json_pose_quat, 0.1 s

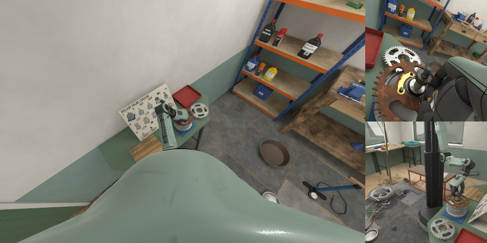R 636 -21 144, 14 2 -99, 20 -98 0, 2, tips 23 40 129, 24 69 131, 8 54 78, -13 51 69. Base. Head -3 58. Camera 99 -4 973, 53 -3 -85, -5 -100 0
{"arm": {"position": [0.636, -0.021, 0.144], "rotation": [0.005, -0.993, -0.098, -0.069], "gripper": 0.002, "thumb": [0.023, 0.040, 0.129], "index": [0.024, 0.069, 0.131], "middle": [0.008, 0.054, 0.078], "ring": [-0.013, 0.051, 0.069]}, "base": [0.000, 0.000, 0.000], "head": [-0.055, 1.013]}

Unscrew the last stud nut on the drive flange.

{"arm": {"position": [0.636, -0.019, 0.146], "rotation": [-0.006, -0.996, 0.063, -0.069], "gripper": 0.004, "thumb": [0.023, 0.039, 0.129], "index": [0.024, 0.071, 0.131], "ring": [-0.013, 0.051, 0.070]}}
